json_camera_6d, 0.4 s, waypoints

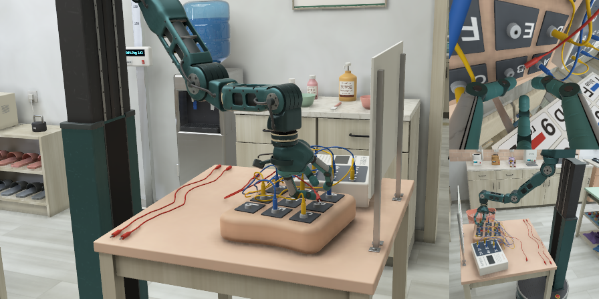R 218 88 1397, 57 63 53, 60 -76 25, 28, tips 0 -23 153, 19 11 152, -19 11 153. Base. Camera 552, -4 -97 -24
{"arm": {"position": [0.218, 0.088, 1.397], "rotation": [-0.560, -0.177, 0.809, 0.601, -0.759, 0.250], "gripper": 0.028, "thumb": [0.000, -0.023, 0.153], "index": [0.019, 0.011, 0.152], "middle": [-0.019, 0.011, 0.153]}, "base": [0.000, 0.000, 0.000]}

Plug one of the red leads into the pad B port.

{"arm": {"position": [0.204, 0.053, 1.388], "rotation": [-0.645, -0.070, 0.761, 0.572, -0.704, 0.420], "gripper": 0.016, "thumb": [0.000, -0.016, 0.151], "index": [0.013, 0.007, 0.150], "middle": [-0.013, 0.007, 0.150]}, "base": [0.000, 0.000, 0.000]}
